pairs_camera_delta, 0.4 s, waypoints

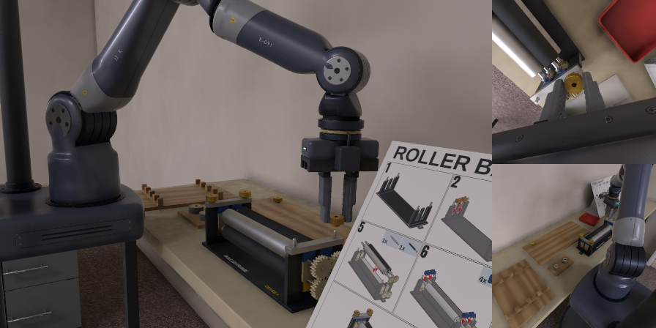R 144 80 709, -2 99 17, 99 -1 15, 25. Base. Camera 337, 0 -99 -17

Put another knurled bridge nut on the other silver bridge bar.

position x=+0 y=+10 z=+2 grip=-10 | base forward=+0 left=+0 turn_left=+0.0
